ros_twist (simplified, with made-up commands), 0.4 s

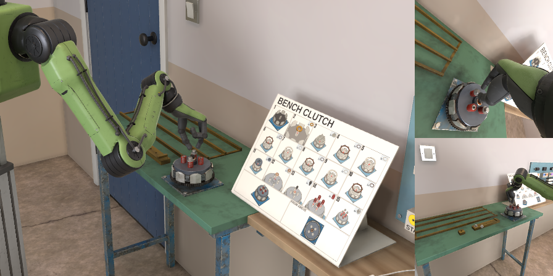R 413 -376 112, -14 -18 -97, 77 -64 0, 3, tips 15 33 123, 16 59 125, 6 43 73, -10 40 65. Base. Camera -975 -1259 844, 79 47 -40, 52 -86 1

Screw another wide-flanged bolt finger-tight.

twist: {linear: {x: 0.000, y: 0.000, z: -0.029}, angular: {x: 0.00, y: 0.01, z: 0.06}}
gripper: {position: 0.010}
thumb: {thumb_x: 0.000, thumb_y: -0.009, thumb_z: 0.005}
index: {index_x: -0.002, index_y: 0.018, index_z: 0.006}
middle: {middle_x: 0.000, middle_y: 0.001, middle_z: 0.005}
ring: {ring_x: 0.000, ring_y: 0.000, ring_z: 0.000}
cmd_vel: {linear: {x: 0.000, y: 0.000}, angular: {z: 0.000}}
